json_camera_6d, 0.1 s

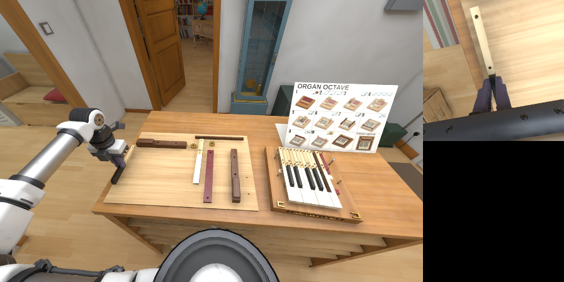R -362 92 609, -1 70 72, 100 4 -3, 9. Base. Camera 1460, 0 -70 -71
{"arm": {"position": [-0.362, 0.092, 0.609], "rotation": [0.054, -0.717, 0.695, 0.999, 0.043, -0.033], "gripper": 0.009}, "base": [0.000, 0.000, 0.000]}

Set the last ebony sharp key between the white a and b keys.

{"arm": {"position": [-0.354, 0.066, 0.581], "rotation": [0.055, -0.717, 0.695, 0.998, 0.043, -0.034], "gripper": 0.000}, "base": [0.000, 0.000, 0.000]}
